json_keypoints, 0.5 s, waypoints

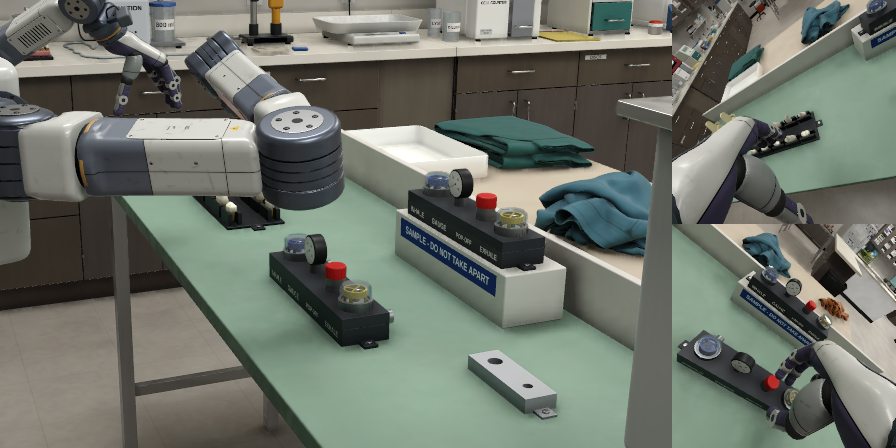R 484 -203 198, 0 0 -100, 95 -32 0, 35, tips 15 21 124, 24 72 126, 6 72 125, -10 40 66, -22 39 60. L 500 228 258, 0 0 -100, -100 0 0, 96, tips 15 12 123, 21 -106 124, 4 -106 125, -13 -107 122, -28 -104 102. Base. Camera -401 -1368 605, 62 73 -30, 77 -64 1
{"right": {"points": [484.5, -202.0, 317.9, 458.0, -193.8, 197.9, 510.5, -211.3, 197.9], "thumb": [14.9, 21.4, 124.1], "index": [24.2, 71.7, 125.5], "middle": [6.2, 71.8, 125.1], "ring": [-9.9, 40.5, 65.9], "little": [-21.5, 38.8, 59.6]}, "left": {"points": [500.3, 228.5, 378.4, 442.2, 228.4, 258.4, 558.2, 228.5, 258.4], "thumb": [15.1, 12.0, 123.1], "index": [21.1, -105.6, 124.2], "middle": [4.0, -106.2, 125.3], "ring": [-12.5, -106.9, 121.5], "little": [-28.1, -104.4, 102.2]}, "base": [0.0, 0.0, 0.000]}

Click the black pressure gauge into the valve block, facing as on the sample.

{"done": true}
